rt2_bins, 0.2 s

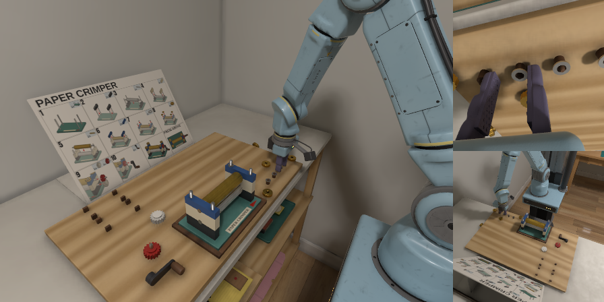R 435 -128 841, 0 0 -100, -1 100 0, 31. Camera 207 479 1277, 50 -69 -52, -81 -59 2

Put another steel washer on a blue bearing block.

0 128 128 128 127 130 128 255
